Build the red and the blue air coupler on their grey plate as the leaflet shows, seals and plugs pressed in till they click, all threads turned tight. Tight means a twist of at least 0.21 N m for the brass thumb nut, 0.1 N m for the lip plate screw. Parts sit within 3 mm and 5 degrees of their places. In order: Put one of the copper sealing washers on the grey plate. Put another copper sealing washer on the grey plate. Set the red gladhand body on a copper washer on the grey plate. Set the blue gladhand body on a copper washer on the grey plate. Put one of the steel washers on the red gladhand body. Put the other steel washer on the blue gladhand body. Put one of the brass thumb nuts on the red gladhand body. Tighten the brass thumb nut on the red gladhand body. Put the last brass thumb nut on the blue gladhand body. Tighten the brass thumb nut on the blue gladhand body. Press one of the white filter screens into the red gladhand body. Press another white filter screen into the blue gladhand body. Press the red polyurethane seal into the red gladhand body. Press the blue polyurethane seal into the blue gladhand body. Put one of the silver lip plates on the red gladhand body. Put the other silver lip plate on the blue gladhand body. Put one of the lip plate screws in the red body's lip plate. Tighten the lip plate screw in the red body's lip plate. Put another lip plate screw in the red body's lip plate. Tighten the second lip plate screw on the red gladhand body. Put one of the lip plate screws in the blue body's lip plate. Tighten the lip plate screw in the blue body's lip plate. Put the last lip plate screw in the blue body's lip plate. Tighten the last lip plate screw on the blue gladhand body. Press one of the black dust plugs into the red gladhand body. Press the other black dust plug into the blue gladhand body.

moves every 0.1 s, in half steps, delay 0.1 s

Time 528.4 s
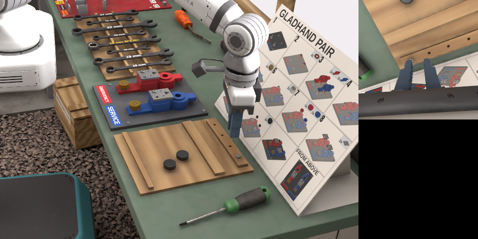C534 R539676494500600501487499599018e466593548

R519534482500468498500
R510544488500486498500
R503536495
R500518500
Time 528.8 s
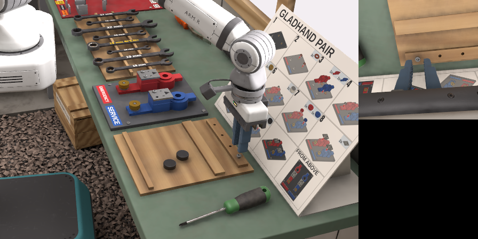C534 R543685491500600500466500594018e470604545

R500504500500502500500
hold
hold
hold
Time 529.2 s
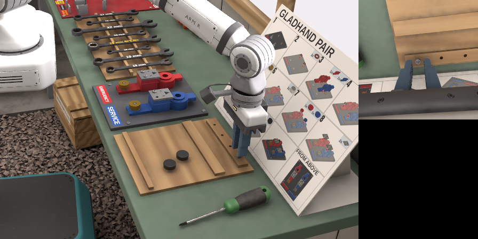C534 R543685491500600500467500594018e470604545

R500506500
R502514500
R502518500
R500516500
R498510500
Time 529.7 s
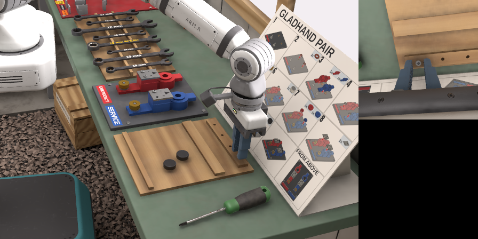C534 R543688491500600500467500594018e471606544

hold
hold
R500498498500500500482
hold
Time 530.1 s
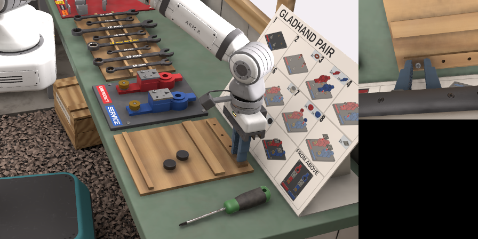C534 R543689491500600500467500594018e471606544

R500500500
hold
hold
hold
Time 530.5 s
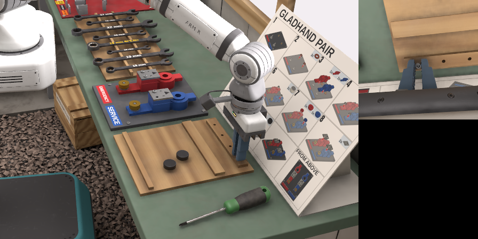C534 R543689491500600500467500594010e471606544

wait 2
R500488500
R498470500
R493440506
R483420516
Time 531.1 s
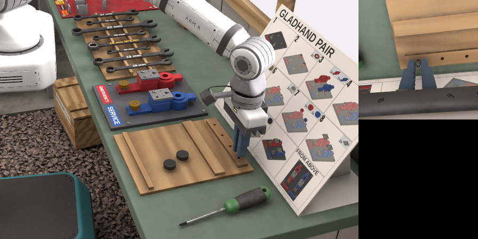C534 R543685491500600500467500594010e470605545

R461428539
R436456563
R422482576
R419494579
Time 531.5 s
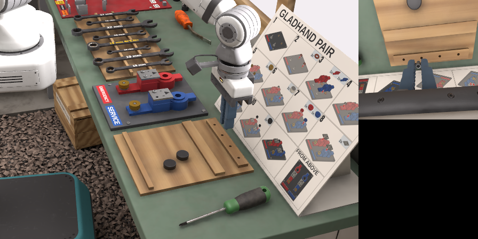C534 R533673500501600500467500594010e463586551

R417502581
R417500581
R417500581
R417502579
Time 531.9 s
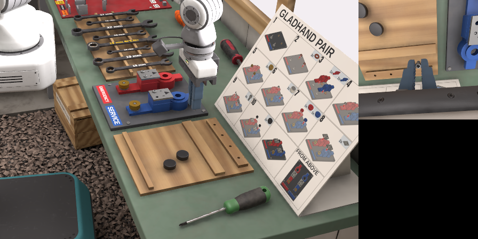C534 R514672519501600500467501594010e448564564

R417502579
R422504574
R442514555
R466522534
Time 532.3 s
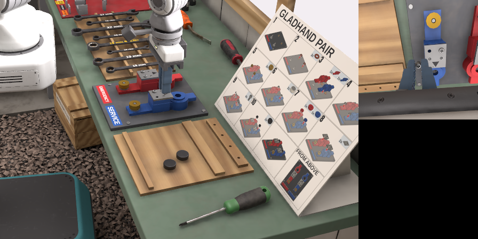C534 R498674534501600500467500594010e438555573

R486520513
R497512505
hold
hold
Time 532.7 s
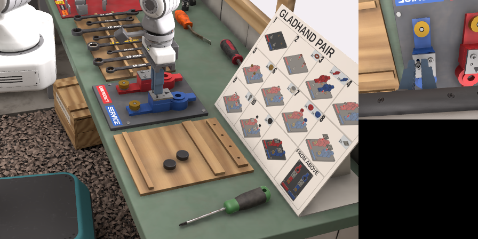C534 R496677536500600500467500594010e439555573

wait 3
R500502498
hold
R498504500
R498508500
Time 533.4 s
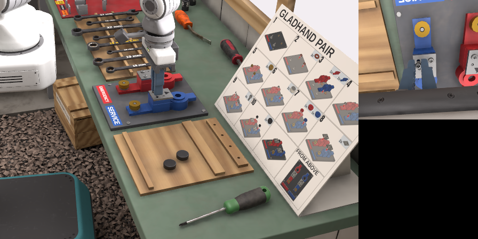C534 R496677536500600500467500594010e439555572

R500512500
R500512500
R500512500
R500508500
